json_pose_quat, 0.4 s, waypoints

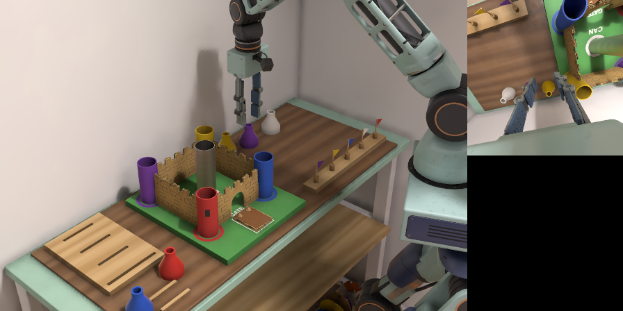R 521 -217 174, 0 0 -100, 41 91 0, 44. Base. Camera 96 1203 986, 26 -80 -54, -95 -30 -2
{"arm": {"position": [0.521, -0.217, 0.174], "rotation": [0.002, -0.207, -0.978, -0.001], "gripper": 0.044}, "base": [0.000, 0.000, 0.000]}

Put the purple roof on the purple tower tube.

{"arm": {"position": [0.557, -0.324, 0.124], "rotation": [-0.003, -0.207, -0.978, 0.001]}}
